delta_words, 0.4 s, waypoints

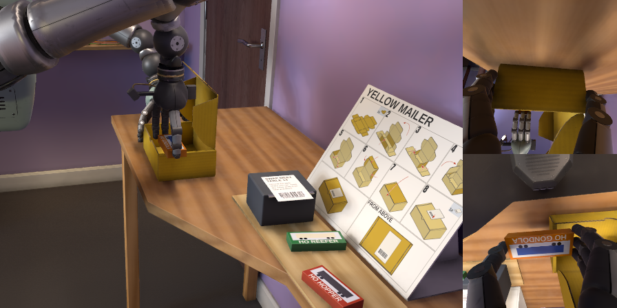R -121 449 1154, 0 100 0, -31 0 95, 105, tips 0 -62 146, 23 60 147, 0 61 147, -23 61 147. L -155 521 1410, 25 64 -72, 94 0 33, 126, tips 0 84 140, 23 -76 145, 0 -79 143, -23 -80 143. Base. Camera 1386, 2 38 92, 100 -5 0

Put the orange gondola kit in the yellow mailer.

R left 19 down 3 away 96 cw 1 close 15t500509502i500496501m500496501r500495501 L down 1 tipaway 0t500492503i500504501m500504502r500505502 B500500500
